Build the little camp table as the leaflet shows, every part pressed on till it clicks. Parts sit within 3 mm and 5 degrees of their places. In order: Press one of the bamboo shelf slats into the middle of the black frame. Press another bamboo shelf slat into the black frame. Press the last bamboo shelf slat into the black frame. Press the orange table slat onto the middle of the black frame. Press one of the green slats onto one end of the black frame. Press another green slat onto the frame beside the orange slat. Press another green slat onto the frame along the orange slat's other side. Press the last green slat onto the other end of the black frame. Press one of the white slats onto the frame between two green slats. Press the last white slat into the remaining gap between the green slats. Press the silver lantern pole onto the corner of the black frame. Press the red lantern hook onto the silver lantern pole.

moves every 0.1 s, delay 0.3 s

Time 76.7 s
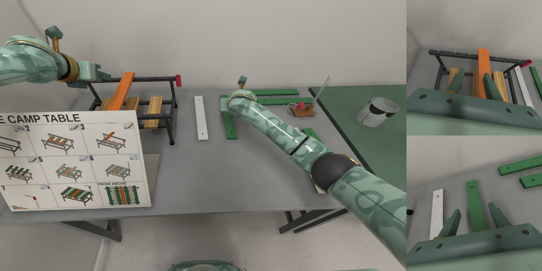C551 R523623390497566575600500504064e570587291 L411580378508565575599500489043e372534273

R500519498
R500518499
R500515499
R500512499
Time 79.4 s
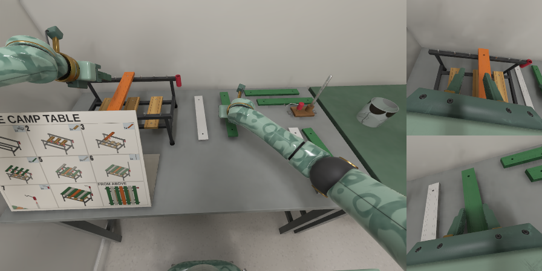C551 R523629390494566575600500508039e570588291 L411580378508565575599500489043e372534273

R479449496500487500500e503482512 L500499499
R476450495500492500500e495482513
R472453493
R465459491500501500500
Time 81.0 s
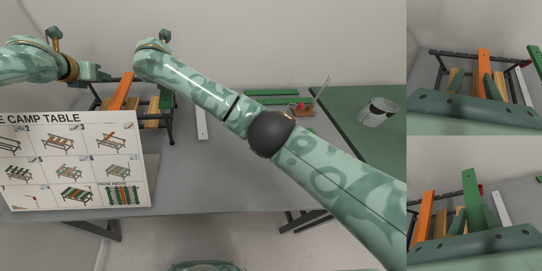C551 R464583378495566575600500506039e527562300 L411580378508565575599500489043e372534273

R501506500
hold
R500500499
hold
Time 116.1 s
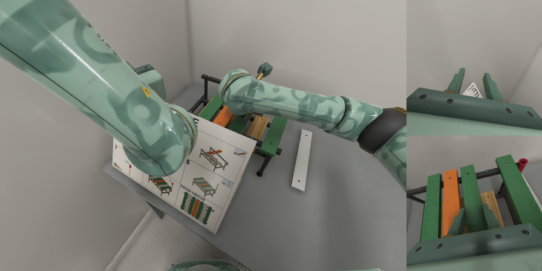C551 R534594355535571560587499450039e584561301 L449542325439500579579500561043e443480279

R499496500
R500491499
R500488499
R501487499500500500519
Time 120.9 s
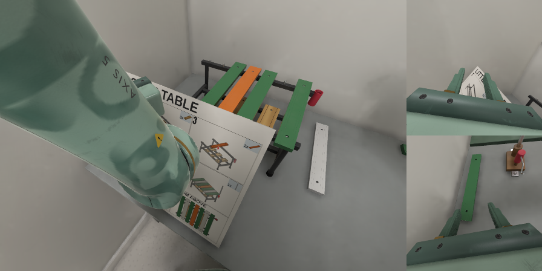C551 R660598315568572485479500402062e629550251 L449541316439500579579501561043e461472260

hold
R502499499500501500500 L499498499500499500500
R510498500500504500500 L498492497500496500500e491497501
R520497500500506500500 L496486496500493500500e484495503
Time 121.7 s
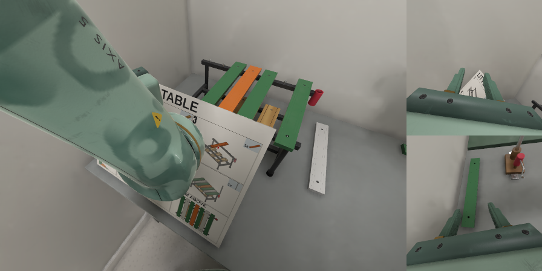C551 R667597315567572480472500404062e629552253 L448537315433500574574501567043e457472261

R533506485501510500500 L502517505501506500500e497513520
R524511488501507500500 L509515496500509500500e501509513
R515513493 L510510492500509500500e505505506
R507512497500501500500 L507506494500506500500
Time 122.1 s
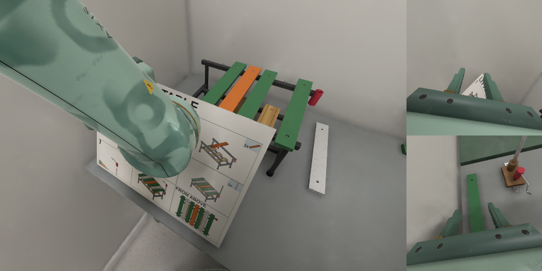C551 R684596310562571467453499412062e626553259 L445538318430499571571500570043e450473267

R502509500 L504503496500503500500
R501505500
hold
hold
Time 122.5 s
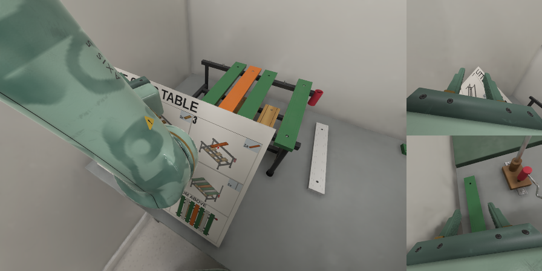C551 R690601308559572464449499414062e624555263 L449542316439499579579500561043e451476270

R502510499
R504520499501499499500
R503522500
R501518500
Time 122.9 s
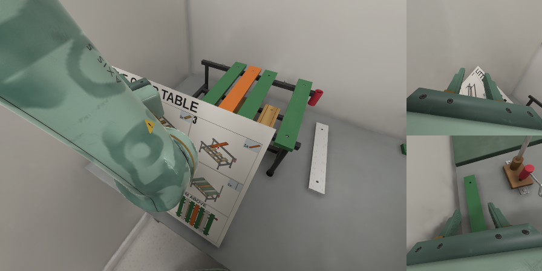C551 R690603308560572464449499414062e624555263 L449542316439499579579500561043e452476270

R500513499
R500509500
R500504500
hold
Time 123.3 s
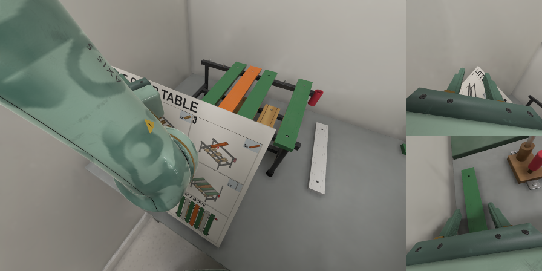C551 R691612307561572465450500413062e622558265 L449542316439500579579500561043e452476270

R500500499500500500460
R500500499500500500460
R500500500500500500460
R500499500500500500461
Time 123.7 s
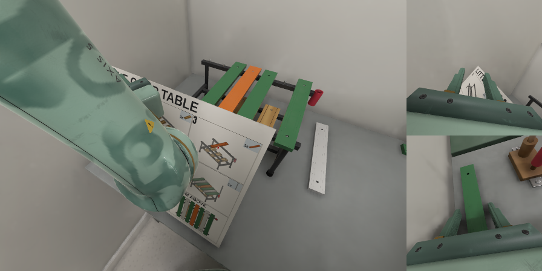C551 R691614307561572465450500413062e622559265 L449542316439500579579500561043e452476270

hold
hold
hold
R500492499
R500483499
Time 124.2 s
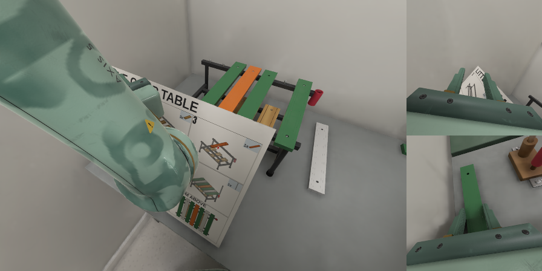C551 R691614307561572465450500413039e621559266 L449542316439500579579500561043e452476270

R498474499
R496466499
R492457499500499500500
R486451499500497500500
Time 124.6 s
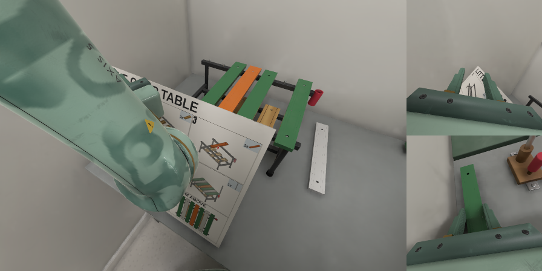C551 R691609307561572465450500413039e623558264 L449542316439499579579500561043e452476270

R479450499500495500500
R473453499500494500500
R468457499499492500500
R463460500499491500500
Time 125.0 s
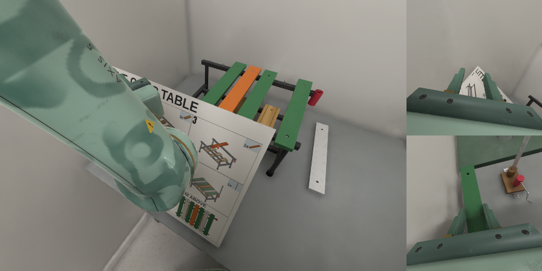C551 R687590308562572468453501412039e627552258 L449542316439499579579500561043e452476270

R459465502499490501500
R458471503499489501500
R466480503500491500500
R476488502500494500500
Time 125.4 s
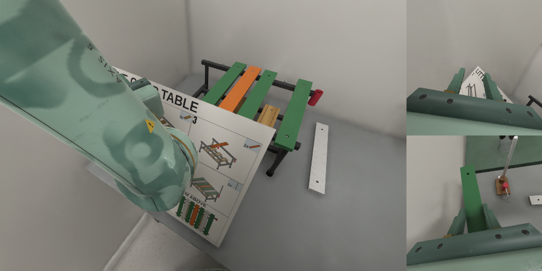C551 R671571308566571476465501406039e631545250 L449542316439499579579500561043e452476270

R480492502500495501500 L500499500
R481492502500495501500
R481492502500495501500
R478492503500494500500
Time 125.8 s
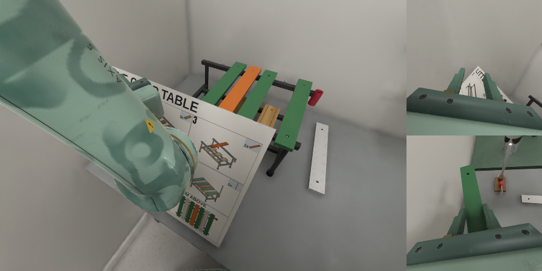C551 R658563310568571485478501403039e632540248 L449542316439499579579500561043e452476270

R474492504500493500500
R473491504499493501500
R473491504499492501500
R464490507500490500500
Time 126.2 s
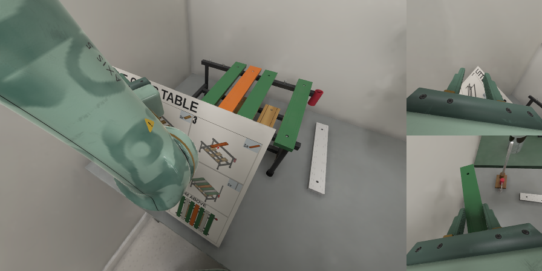C551 R647559311570571492488501401039e632533248 L449542316439499579579500561043e452476270

R453489509500487500500
R447488511500486500500
R447491513500486500500e487473520
R447493514500486500500e484473523
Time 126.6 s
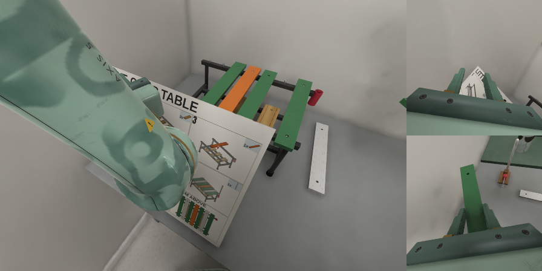C551 R634556314570571501501500400039e630527250 L449542316439499579579500561043e452476270

R446494515500486500500e482478526
R446496516500487501500e480481528
R446497517500487501500e476479528
R446498518500487501500
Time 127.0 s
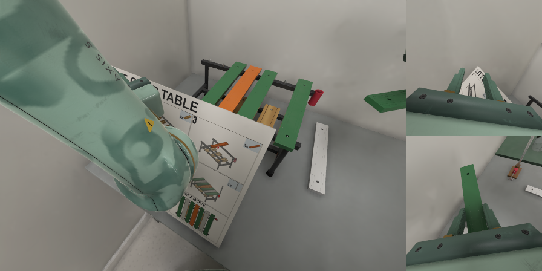C551 R608552321568571517525500403039e623514261 L449542316439499579579500561043e452476270

R446500518500487501500
R446500519500487501500
R447501520501488501500
R447502520501488501500
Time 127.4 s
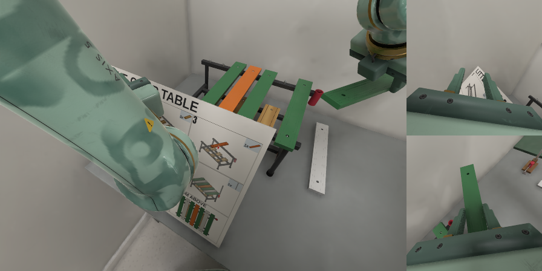C551 R587551328564571528541499409039e614507271 L449542316439500579579500561043e452476270

R447503520500488501500e465505530
R446503522500489500500
R446504522500489501500
R447505522501489501500
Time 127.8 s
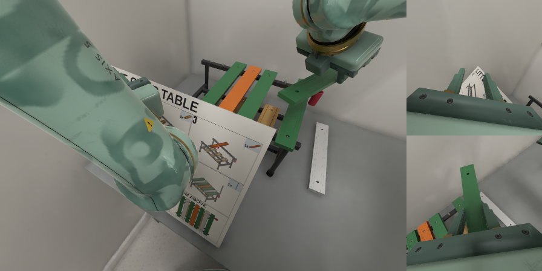C551 R564552336558571539556500417039e600503284 L449542316439500579579500561043e452476270

R447506523501489501500
R448507523500490501500
R448507523500490501500e461523519
R447508524501490501500
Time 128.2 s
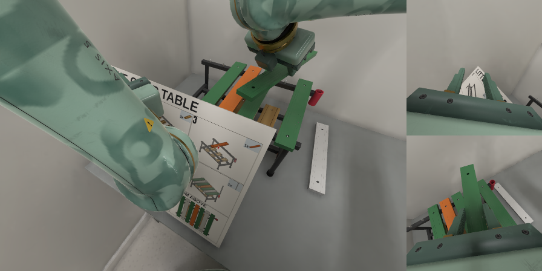C551 R541554346552571548568499427039e583506295 L449542316439500579579500561043e452476270

R449508524501491501500
R449509524501491501500
R450510524501492501500
R454510522500493501500
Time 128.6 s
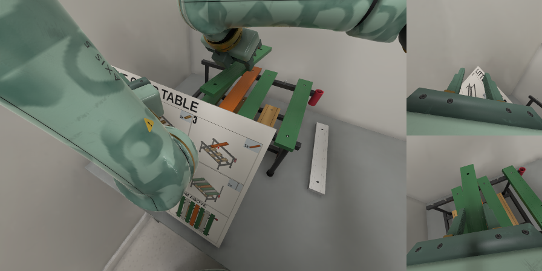C551 R519557356545571554578499437039e566514303 L449542316439500579579500561043e452476270

R460510520501493501500
R468510516501495501500e467521497
R477509512500497501500
R487510507500498501500
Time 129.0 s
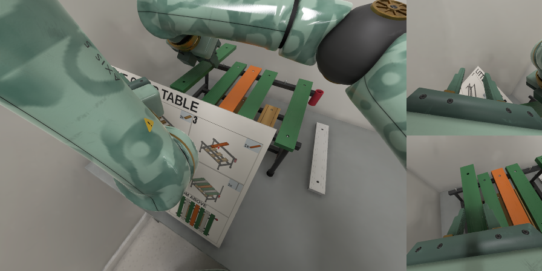C551 R498561366539571558584499446039e546524306 L449542316439500579579500561043e452476270

R495511503
R499509501
R500506500
hold
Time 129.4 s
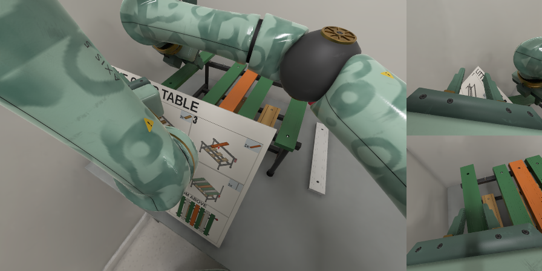C551 R489566371535571560586500450039e534531304 L449542316439500579579500561043e452476270

hold
hold
R500504500
R500507501500500499500
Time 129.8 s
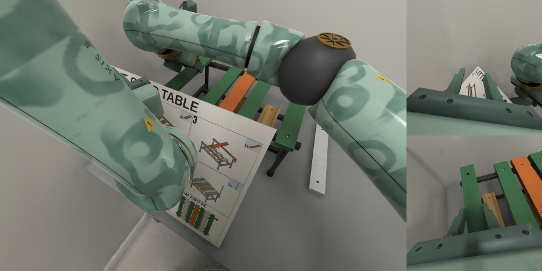C551 R489568371535571560586500450039e534532304 L449542316439500579579500561043e452476270

R500508501
R500506500
R500506500
R500509499
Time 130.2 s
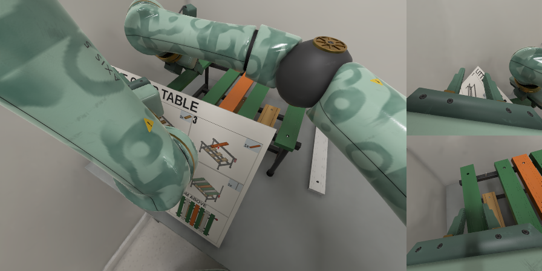C551 R489570372536571560586499450039e534533304 L449542316439500579579500561043e452476270

R500514500
R500520500
R500525500
R500528500
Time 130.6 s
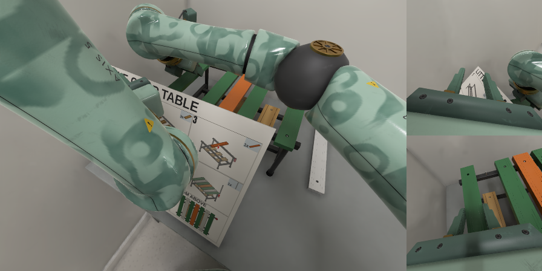C551 R489571372536570562586500449039e534535305 L449542316439499579579500561043e452476271

R500520501
hold
hold
hold
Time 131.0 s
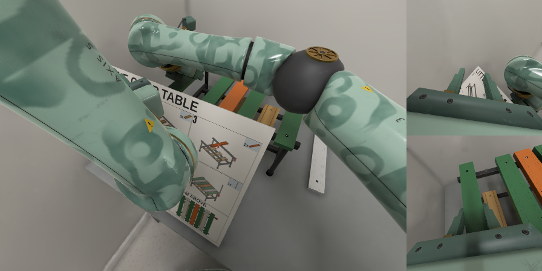C551 R489575372536569562586500450040e534537305 L449542316439499579579500561043e452476271

R500511501
R500506501
R500502501
R500498501
R501495500
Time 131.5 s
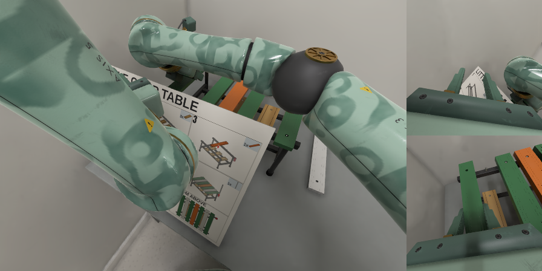C551 R489575372536570562586499450039e534537305 L449542316439499579579500561043e452476271

R501494499
R500494499
R500496499
R500498500
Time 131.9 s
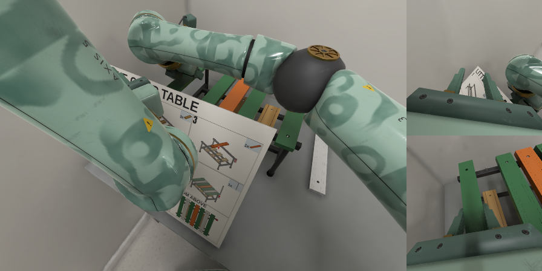C551 R489574372536571560586499450039e534536304 L449542316439500579579500561043e452476270

R500499500
hold
hold
R500503500
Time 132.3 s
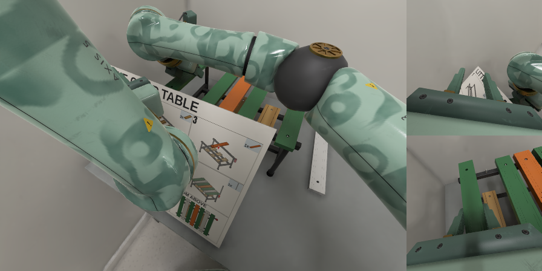C551 R489572372536571560586499450039e534535304 L449542316439500579579500561043e452476270

R501506501501500499500
R501506501
R500506500
R500507499
R500508499
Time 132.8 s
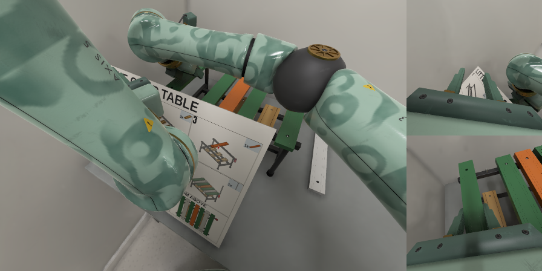C551 R489574372536571561586499450039e534536304 L449542316439500579579500561043e452476270

R500510499
R500511499
R500516499
R500519499
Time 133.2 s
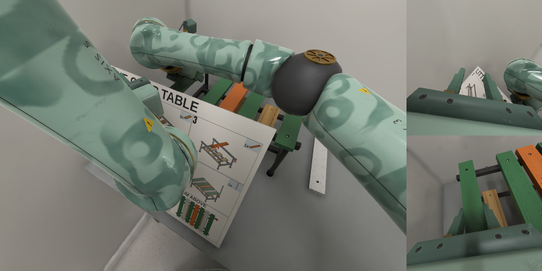C551 R489577372536570561586499450039e534538304 L449542316439500579579500561043e452476270

R500520499
hold
hold
hold
